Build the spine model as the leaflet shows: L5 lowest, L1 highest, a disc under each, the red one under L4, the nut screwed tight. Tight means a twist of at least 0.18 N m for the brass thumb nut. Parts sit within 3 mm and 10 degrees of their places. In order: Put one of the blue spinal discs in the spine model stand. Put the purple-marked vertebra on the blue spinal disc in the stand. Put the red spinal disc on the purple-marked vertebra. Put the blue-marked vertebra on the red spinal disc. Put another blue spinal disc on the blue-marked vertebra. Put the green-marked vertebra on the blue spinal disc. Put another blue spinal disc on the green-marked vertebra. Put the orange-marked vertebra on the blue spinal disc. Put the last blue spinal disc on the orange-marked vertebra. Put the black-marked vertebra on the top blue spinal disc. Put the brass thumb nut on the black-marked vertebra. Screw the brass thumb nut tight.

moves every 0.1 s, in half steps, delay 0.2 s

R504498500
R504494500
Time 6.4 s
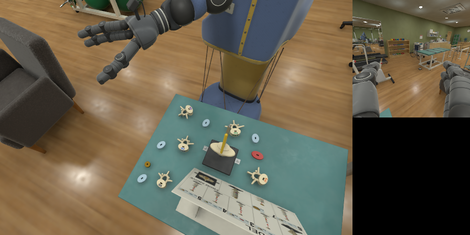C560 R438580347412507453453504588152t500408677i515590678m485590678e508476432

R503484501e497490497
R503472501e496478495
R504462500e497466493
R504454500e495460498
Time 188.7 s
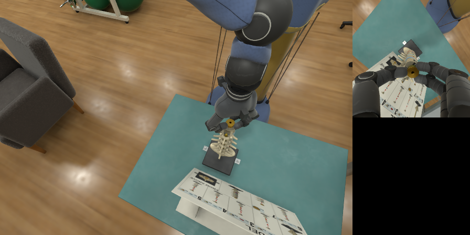C560 R527638319500600500594500534015t500481657i515519660m485517659e450512385

hold
hold
R503498503
R503500503
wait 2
R503502503
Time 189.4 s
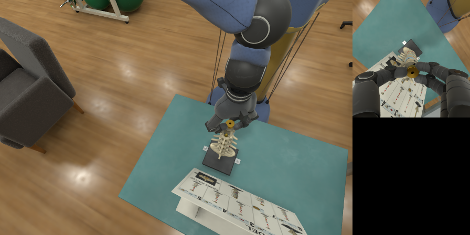C560 R527639319500600500594500534015t500481657i515519659m485517659e450512385

R503504503
Ri500492497m500495498
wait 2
R503502503501540502500
R503502503501580502500e490530496
R503504503500598500500
R503504503500598500500e487532499
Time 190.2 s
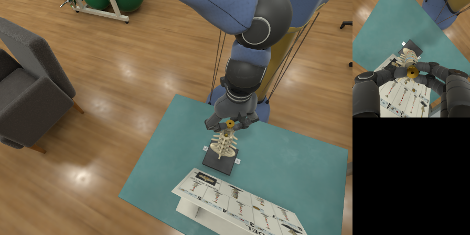C560 R527639319500600500599500515015t500481657i515519659m485517659e450514385

R503502503501598502500
R505502502501600502500
R505502502499600503500
R506502499499598503500e490530498
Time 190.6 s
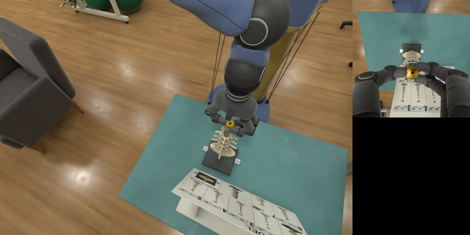C560 R527639320500600500584500445014t500481657i515519659m485517659e447520385

R506502499500600500500
R506502499500600500500
R506504498501600502500e496530495
R506502498501592502500
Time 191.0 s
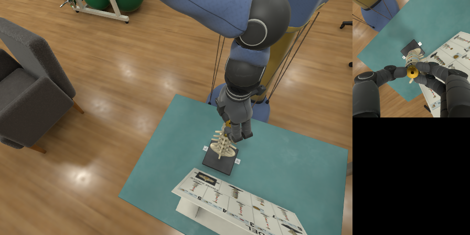C560 R527639320500600500526500403014t500480657i515518659m485516659e445526384

R504502498501558502500
R504502498500522500500
hold
hold
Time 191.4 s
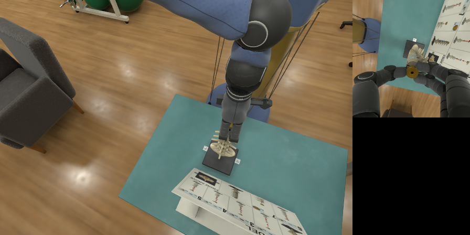C560 R528639320500600500474500403014t500480657i515518659m485516658e444531384

Rt500506497i500495498m500498499e506492498
Rt500502499i500498499m500499500e506480499
R504500500500498500500t500499500i500501500m500501500e507474501
R504498500500492500500t500498500i500502500m500502500e507474501
